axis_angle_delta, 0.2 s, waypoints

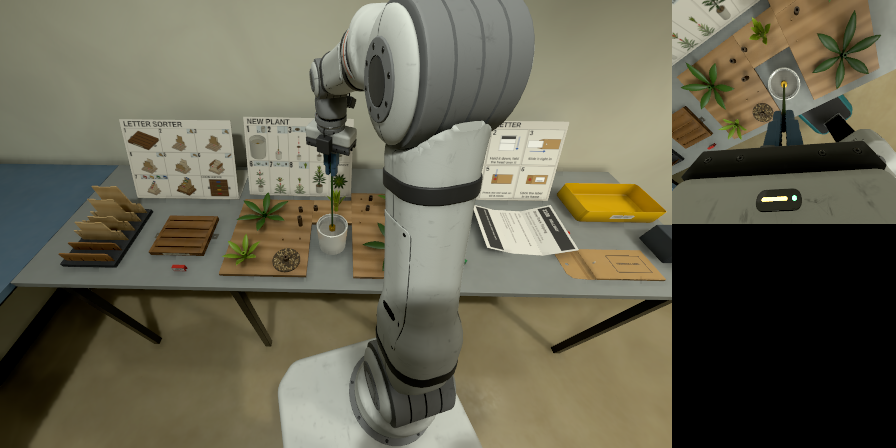R 541 -5 313, 1 0 -100, -65 -76 -1, 5. Base. Camera -1 130 739, 63 -17 -75, -26 -97 0

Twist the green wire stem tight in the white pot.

position: 0.1 -0.1 0.0; rotation: 0.00 0.00 -1.00 51.7; gripper: 0.0
base: 0.1 0.0 0.0
